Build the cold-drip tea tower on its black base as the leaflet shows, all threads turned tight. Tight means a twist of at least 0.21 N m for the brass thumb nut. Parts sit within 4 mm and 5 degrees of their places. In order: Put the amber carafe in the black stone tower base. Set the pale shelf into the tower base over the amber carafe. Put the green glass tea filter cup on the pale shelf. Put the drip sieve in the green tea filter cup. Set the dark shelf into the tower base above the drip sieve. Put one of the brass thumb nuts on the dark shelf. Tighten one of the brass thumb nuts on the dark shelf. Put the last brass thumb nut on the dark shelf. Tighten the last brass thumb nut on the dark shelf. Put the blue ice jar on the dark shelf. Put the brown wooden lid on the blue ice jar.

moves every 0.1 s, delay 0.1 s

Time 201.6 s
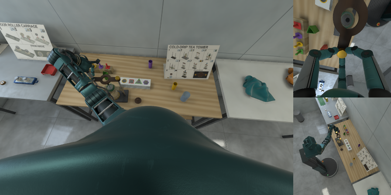C565 R409650360500600499461499408023t500480651i516509651m483510652e448608300

R500499500500538499500
R500499501500532500500
R500499501500520500500
hold
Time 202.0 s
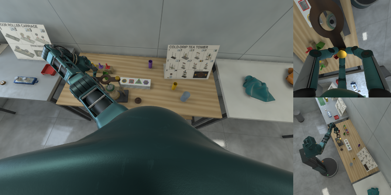C565 R408650360500600500417500445023t500480651i516510652m483510652e442592305

R501499500
hold
hold
Rt500506497i492495496m509494495
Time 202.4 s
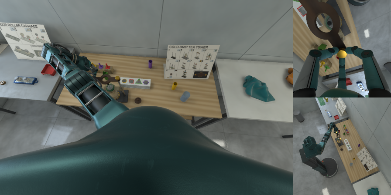C565 R408650360501600500413500450023t500480651i517510652m483510652e441589306

R501499500500499500500t500502499i497498499m503498499
R501499500500498500500t500499500i501500500m499500500
R500499500500495500500t500499500i501501500
R500500500500483501500t500498500i501501500m499501500
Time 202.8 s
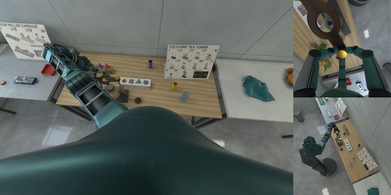C565 R409649360501600500414500448026t500479651i518510652m481511652e441589305

R500500500500470500500t500497500i502501500m498501500
R501501499500461500500t500496500i503502499m497502500
R500500500500454500500t500498500
R501501500500450500500t500499500i503502500m498501500
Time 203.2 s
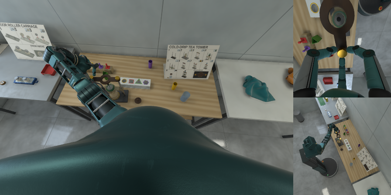C565 R408649360500600500446500416032t500475652i520512652m479512652e445602301

R501500500500448500500t500499501m498501500
R501500500500448500500t500498501m498501500
R501500500500448500500
R501500500500456500500t500504500i497499500m504498500
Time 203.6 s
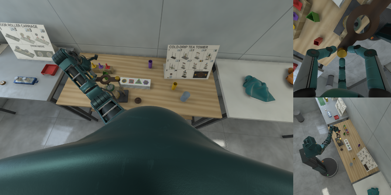C565 R408649360501600500518500402036t500474652i523513652m477513652e453615298

R501500501500476501500t500510500i493496501m509495500
Rt500512500i491495501m510494500
Rt500505500i491495500m504498500
Rt500503498i497498498m505497497
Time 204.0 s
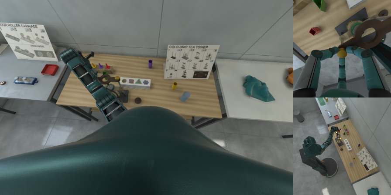C565 R408649360500600500547500412024t500480654i518510654m482511654e457617298

Rt500507495i493496494m510494494
R500501499500509500500t500509495i491495493m512493493
R500500499500528499500t500507496i493496496m509494495
R500500499500545499500t500507497
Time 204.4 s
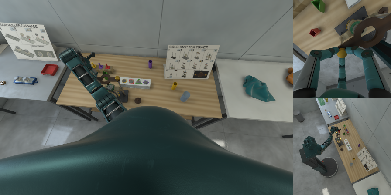C565 R408650360500600500538500408023t500480652i517510652m483510652e457617298

R500500499500552500500
R500499500500553500500t500509497i491495496m511494495
R500499500500553499500t500510496i490494495m512493494
R500499500500550499500i489494494m512492493
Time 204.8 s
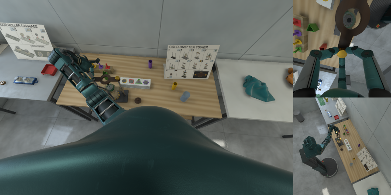C565 R408650360500600499466499406023t500481652i517510652m483510652e450611299

R500499500501543499500
R500499500501537500500
R500499500500529500500t500507497i493496497m508495496
R501499500500516500500t500502499i498499499m502499499
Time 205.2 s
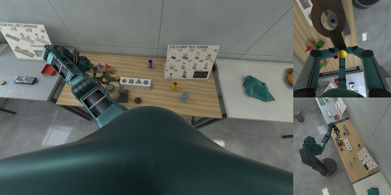C565 R408650360500600500418500442022t500481652i517510651m483510652e443596303

Rt500499500i501500500m499500500
R500500500500499500500t500498500i501501500m499500500
R500500500500493500500t500498500i501501500m499501500
R500500500500480500500t500498500i502501500m498501500
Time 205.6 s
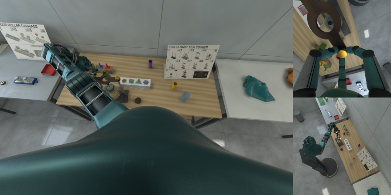C565 R408650360500600500415501448027t500479652i519511652m481511652e441590305

R500500500499468500500t500495500i504502500m496502500
R501500499499459500500
R501500499500453500500
R501501500500449500500t500498500i502501500
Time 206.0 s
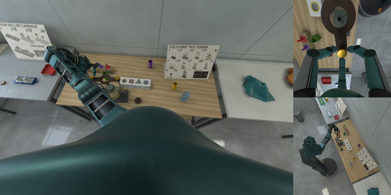C565 R408649360500600499449500414035t500474652i522513652m478513652e445603301

R501500500500448500500t500499500m499501500
R501500500500448500500
R501500500500448501500
R501500501500460501500t500505500i496498500m504497500
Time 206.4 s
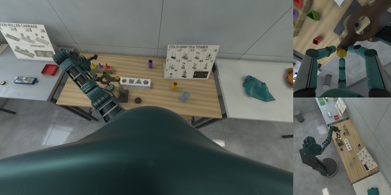C565 R408649359501600500522500402038t500473652i524514652m477514652e453615298

R501500501500480500500t500511500i491495500m510494500
R500500500500495500500t500512500i490494500
Rt500503500i498499500m502499500
Rt500503497i497498497m505497496
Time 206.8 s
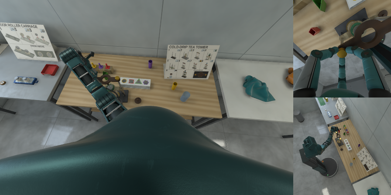C565 R408649360500600500547500412024t500480654i517510653m482511654e457617298

R500501500500501500500t500507495i492495494m510494493
R500501500500512500500t500506496i493496496m508495495
R500500499500532500500i494497497
R500499499500548500500
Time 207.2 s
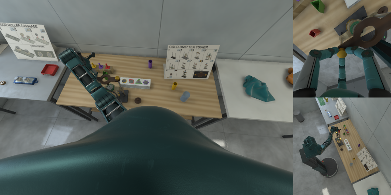C565 R408650360500600500536500407023t500480652i517510651m482510651e456617298

R500499500500553500500t500507497
R500499500500553500500t500508497i493496497m509494496
R500499500500553499500t500509497i492495496m511493495
R500499500501549499500t500509496i491495495m511493494
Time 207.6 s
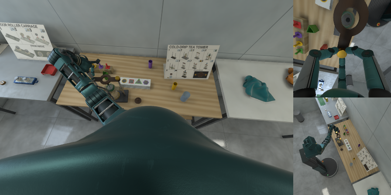C565 R409650360499600500463499407023t500480651i517510651m482510651e449610299

R500499500501542499500m511493494
R500499501500536500500i491495496m511493494
R500499500500527500500t500505498i495497498m506496497
Rt500501500i499500500m501500500
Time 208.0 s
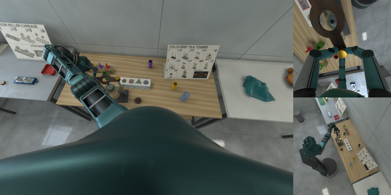C565 R408650360500600500417500444023t500480651i517510651m482510651e442595304

Rt500499500i501500500m499500500
R500499500500499500500t500498500i501501500m499501500
R500500501500491500500t500498500i502501500m498501500
R500500500500477500500t500498500m498501500
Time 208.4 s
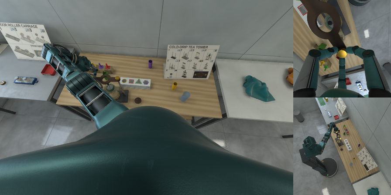C565 R408649360500600500415500448027t500478652i519511651m481511652e441590305

R501501500500466500500t500498500i502501499m498501500
R501500499500458500500t500498500
R501500500499452500500t500497500i502501500m498501500
R501500500500449500500i503502501
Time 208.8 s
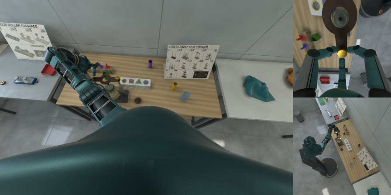C565 R408649360500600500452500412032t500475652i520512651m479512652e446604301

R501500500500449500500m498501501
R501501500500448500500i502501501
R500500500500449500500m500500501
R501500501500463500500t500505501i496498501m505497500
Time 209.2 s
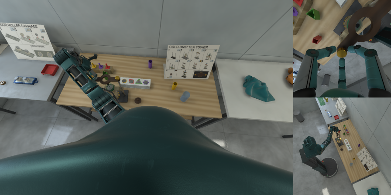C565 R408650360501600500525500403037t500474652i523513652m477514653e453615298

Rt500511501i491495501m510494500
R500500500500497501500t500511500i490494500m511494499
Rt500501499i498499499m502499499
Rt500503497i496498497m506496496
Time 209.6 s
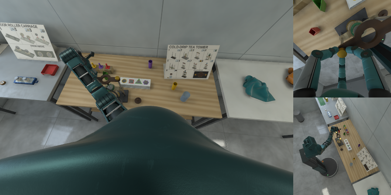C565 R408649360500600500547500412024t500480654i518510654m482511654e457617298

R501501500500502500500t500506496i492496495m510494494
R500500500500516500500i493496496m509495495
R500500500500536500500
R500499500500549500500t500506497
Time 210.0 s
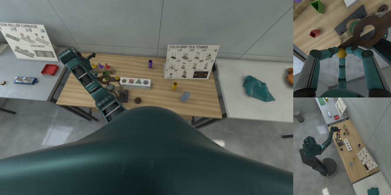C565 R408650360500600500533500405023t500480652i517510652m482510652e456617298

R500499500500552500500t500507496m509494495
R500499500500553499500t500508496i492495496m511493494
R500499500500553499500t500509496i491494495m512492494
R500499500501547500500
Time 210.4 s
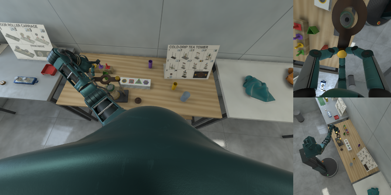C565 R409650360500600499458500409023t500480651i517510651m483510652e449609299

R500499500501539500500
R500499500500535500500m511493495
R500498500500525500500t500505498i495497497m508495496
R501498500500512500500m508495496
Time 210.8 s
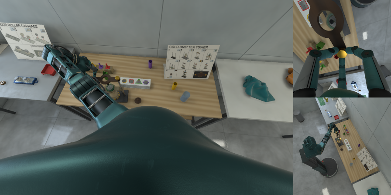C565 R408650360500600500416500446023t500480651i517510651m483510652e442594304

R501499500500503500500i494496497m508494496
R501499500t500506498i494496497m508495496
hold
Rm507495496
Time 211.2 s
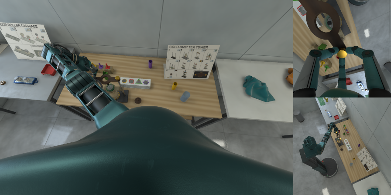C565 R409650360500600500413500450023t500480652i517510651m483510652e441590305

Rt500502499i497498499m504497498
R500499500500499500500t500499500i501500500m501500500
R500499500500498500500m499500500
R501499500500498500500t500498500i501501500m499501500
R500500500500489500500t500498500i502501500m498501500
R500500500500474500500t500496500i503502500m497502500
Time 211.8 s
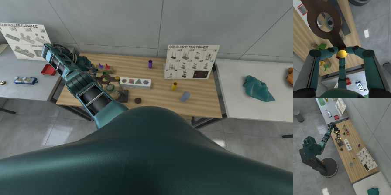C565 R408650360500600500414500449027t500479652i519511652m481511652e441590305

R500500499500464500500
R501500499500457500500m497502500
R501501499500451500500t500498500i502501500
R501501500500449500500
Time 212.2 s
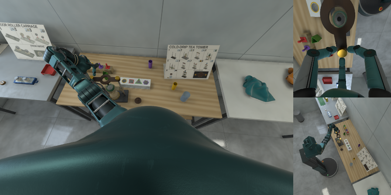C565 R408649360500600500447500415034t500475652i522513652m478513652e446605300

R501500500500448500500
R501500501500448500500
R501500501500450500500t500501500i499500500m502499500
R501500501500467500500t500507500i494497500m507496500
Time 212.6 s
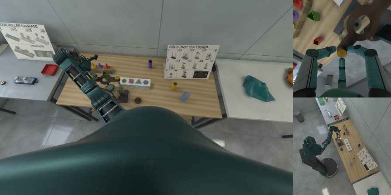C565 R408650360501600500520500402037t500473652i523513652m477513652e454616298

Rt500511500i491495500m510494500
Rt500511501i491495501m509495500
Rt500499500i500500499m502499499
R500500499500501500500t500502497i497498497m506496495
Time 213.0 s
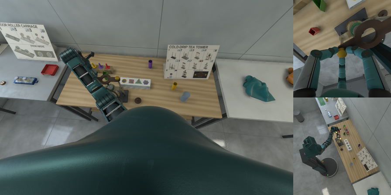C565 R408649360501600500547500412024t500480653i517510653m482510654e457617299

R500501500500503500500t500506495i493496494m511494493
R500500500500520500500i494496496m509495495
R500499500500540500500i495497497
R500499500500550500500i494497498m509495496
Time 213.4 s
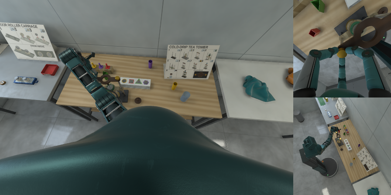C565 R408650360500600500537500407023t500480652i517510651m483510652e456617298

R500499500500553500500t500507497i493496497m510494495
R500499500501553500500t500508496i491495496m511493494
R500499500501551499500t500509496m512493494
R500499500500546499500
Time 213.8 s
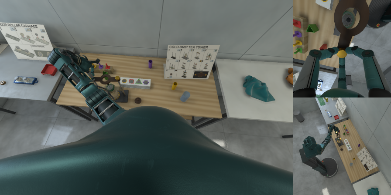C565 R408650360500600500464500407023t500480651i517510651m483510652e448609299

R500499500500539500500
R500499500500534500500t500507497i492495497m510494495
R501499500500522500500t500503499i497498499m504497498
Rt500499500i500500499m499500500
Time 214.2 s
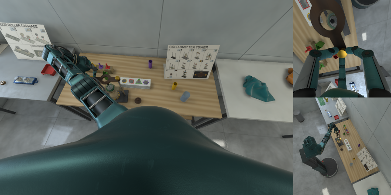C565 R408650360500600500418500443022t500480651i517510651m483510652e442593304

R501499500500500500500t500499500i501500500
R501499500500497500500t500498500i501501500m499501500
R500500500500486500500t500498500i502501500m498501500
R500500500500472500500t500497500i503502500m497502500
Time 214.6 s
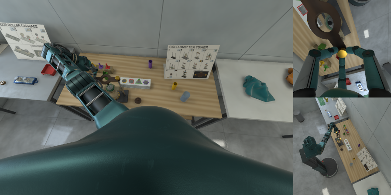C565 R409649360500600500414500448026t500479652i518511651m481511652e441590305

R500501500500462500500m498501500
R500501499500455500500t500498500m497502500
R501500499500450500500t500498501i502501501
R501500500500448500500t500498501
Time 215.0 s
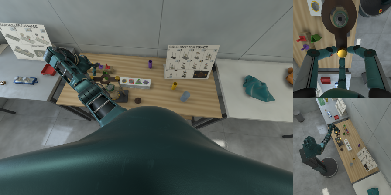C565 R408650360500600500450500413032t500476652i521512651m479512652e446605300

R501500501500448500500i502501501
R501500501500449500500t500499500
R501500500500453501500t500504500i498499500m503499500
R501500500500471501500t500509500i492496500m507496500
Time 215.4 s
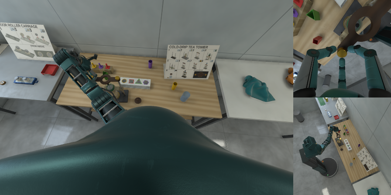C565 R408650360501600500523500403036t500474653i523513652m477513652e454616298

Rt500512500i490494500m510494500
Rt500501500i497498500m503498500
Rt500503497i497498497m504498497
R500501500500501500500t500508495i492495494m509495494
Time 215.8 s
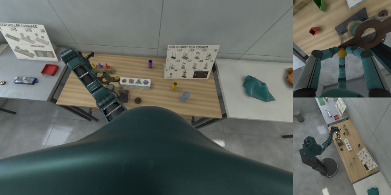C565 R408649360500600500547500412024t500480654i517510653m482510653e457618298

R500500500500506500500t500508496i493496495m508496495
R500499500500524500500i494496497
R500499499500542500500m507496497
R500499499500551500500t500506498
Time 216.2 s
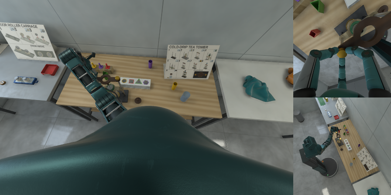C565 R408650360500600500534500406023t500481652i517510651m482510651e456617298

R500499499500553499500t500507497i493496497m508495496
R500499500500553499500t500508496i491495496m510494495
R500499500501551499500t500510496i490494495m511493494
R500499500501544500500
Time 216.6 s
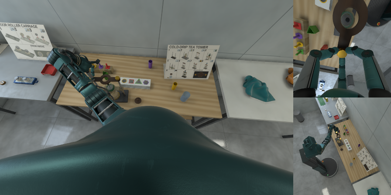C565 R408650360500600499460499408022t500481652i517510651m483510651e448608299

R500499500500538500500t500509496
R500499500500532500500t500507497i493495496m508495496
R500499500500520500500t500502499i497498499m503498499
R500499500500506500500t500499500i501500500m499500500
